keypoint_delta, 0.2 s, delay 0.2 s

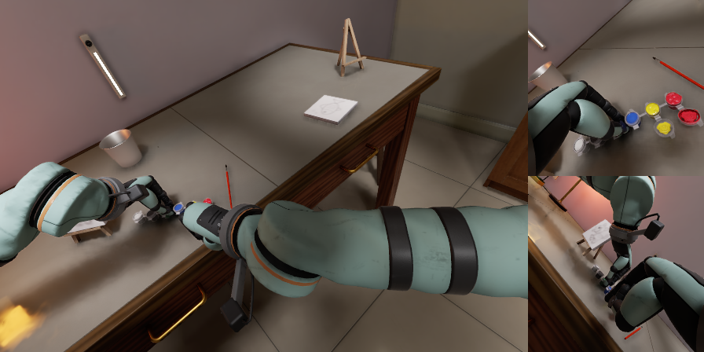R -168 319 216, -43 85 30, -69 -53 49, 0, tips 18 37 68, 15 40 104, 5 37 62. L -260 346 305, 27 96 6, 23 -1 -97, 0, tips 12 -32 105, 14 -43 106, 5 -37 58. Camera 366, -14 69 71, 98 20 0

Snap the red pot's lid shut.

R498505503500500501500500501t500500500i500500501m500499500 L502502502500500483510500485t501492498i501504498m500500500
